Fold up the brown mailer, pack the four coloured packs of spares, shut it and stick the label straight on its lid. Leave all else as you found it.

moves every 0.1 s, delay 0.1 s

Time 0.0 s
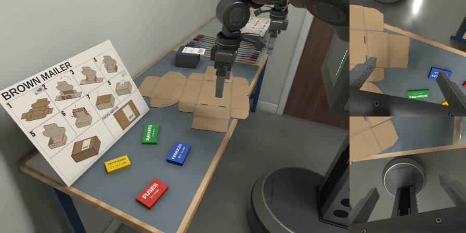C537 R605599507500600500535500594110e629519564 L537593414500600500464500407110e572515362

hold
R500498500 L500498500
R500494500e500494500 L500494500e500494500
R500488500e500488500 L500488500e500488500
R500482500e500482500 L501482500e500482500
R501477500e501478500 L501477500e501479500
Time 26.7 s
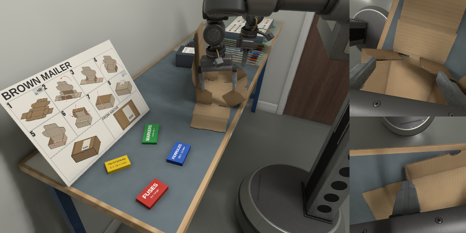C537 R576616498500600500474500403000e578516550 L542617452516599496404516524109e529523400

R487502503
R486501504
R485502504
R483503504e500498500
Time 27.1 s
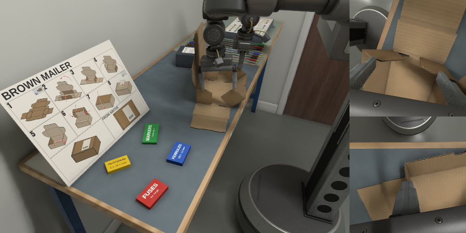C537 R571617499500600500476500403000e578516551 L542617452516599496404516524109e529523400

R480504505
R477506506
R475509507
R477512506
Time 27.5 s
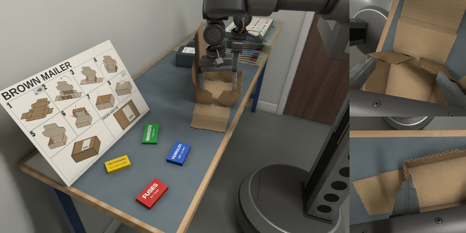C537 R564618501500600500476500403000e578516550 L542617452516599496404516524109e529523400

R485511504
hold
hold
hold
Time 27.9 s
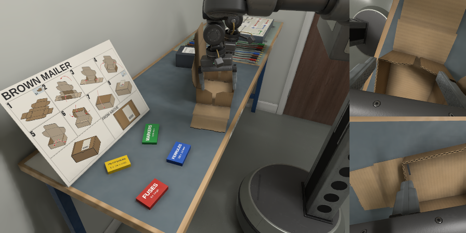C537 R559619502500600500476500403000e578517550 L542617452516599496404516524109e529523400

L498507500499500498500
R499504500 L496508501500500500487
L493508501500500500500
L492509501500500500473
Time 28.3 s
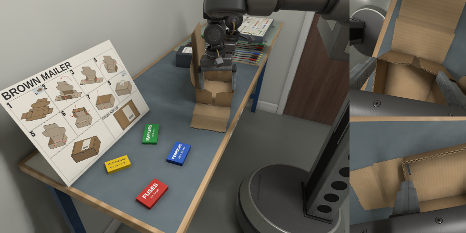C537 R559619502500600500476500403000e578517550 L540617453513599497404513524098e529523400

L494508501500500500500
L498506500500500500500
L500507499500501502500e500500502
L501508499501501504500
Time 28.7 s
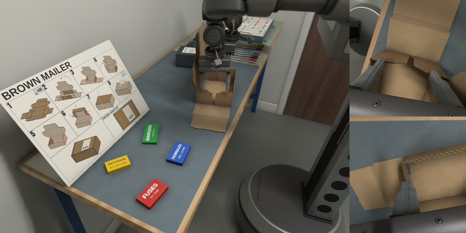C537 R559619502500600500476500403000e578517550 L539618453509600497404509525082e529523400

R500504500 L500509500501500506500
R500503500 L500510500502500506500
R500495500 L500511500501500504500
R500488503 L500511499
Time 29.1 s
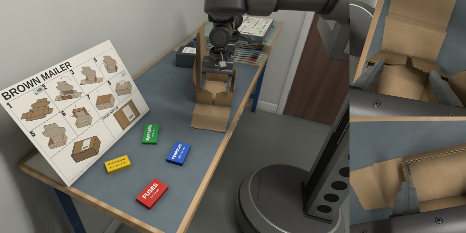C537 R559619502500600500476500403000e578517550 L539619453500600500403500525082e529523400

R503492521 L501511499
R508503541
R510510553e520500544
R509512554499499500500
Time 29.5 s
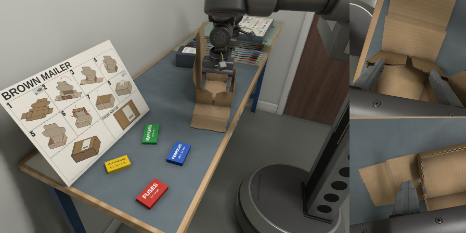C537 R562618515500600500476500403000e583515562 L539619453500600500403500525082e529523400

R504516550500494500500
R500522546500488500500
R497525542500485500500e517520528
R496525539500484500500e515522523
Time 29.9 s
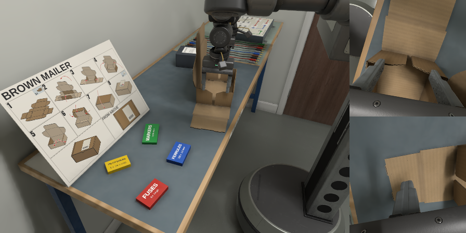C537 R563626534500600499489499401000e591520575 L539619453500600500403500525082e529523400

R495525538501483500500e514523520
R495524535501484500500e513523518
R496521522500489500500e508521511
R497516507
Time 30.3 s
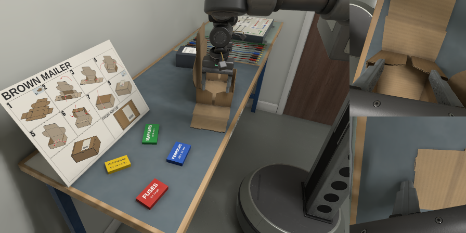C537 R562635547500600500509500400000e596529582 L539619453500600499403500525082e529523400

R497510497
R497505495
R496502493
R496501491
